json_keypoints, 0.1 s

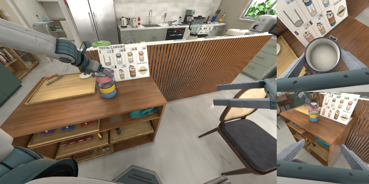R 465 -239 253, 31 78 -54, 88 -46 -16, 128. L 590 360 177, 61 -8 -79, -14 -99 0, 109. Base. Camera 134 19 516, 70 16 -69, 23 -97 0
{"right": {"points": [427.6, -332.7, 317.6, 400.2, -205.1, 264.3, 529.8, -272.8, 241.2]}, "left": {"points": [516.9, 370.3, 271.2, 581.5, 296.2, 176.8, 599.3, 423.9, 176.9]}, "base": [0.0, 0.0, 0.000]}

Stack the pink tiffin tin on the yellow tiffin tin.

{"right": {"points": [427.7, -332.7, 317.4, 400.3, -205.0, 264.3, 529.9, -272.7, 241.1]}, "left": {"points": [516.2, 371.0, 244.3, 581.5, 301.7, 150.2, 597.9, 419.5, 150.0]}}
